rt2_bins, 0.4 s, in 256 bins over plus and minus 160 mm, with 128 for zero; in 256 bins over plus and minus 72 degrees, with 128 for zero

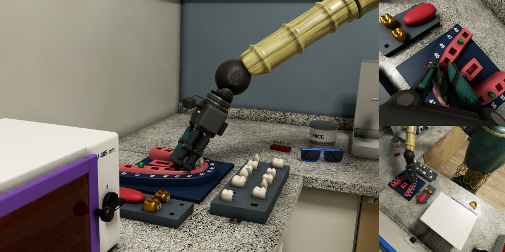R 797 -123 70, 28 43 -86, 84 -55 0, 21. Base. Camera 117 578 380, 67 -71 -23, -72 -69 2

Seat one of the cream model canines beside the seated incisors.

0 128 129 128 127 128 128 174 128 128 128
